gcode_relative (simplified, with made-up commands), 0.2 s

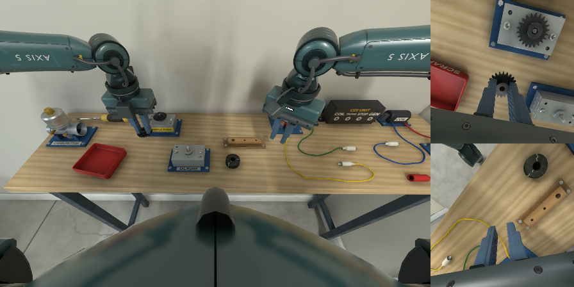R 406 -167 1009, 1 0 -100, 58 81 0, 17. L 459 213 984, 0 0 -100, -1 -100 0, 19. Base. Head 0 50. Camera 107 0 1335, 64 0 -77, 0 -100 0

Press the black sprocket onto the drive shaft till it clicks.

T2 G91 G1 X-17.1 Y-43.1 Z5.9 A0.0 B0.0 C0.0 S0.0
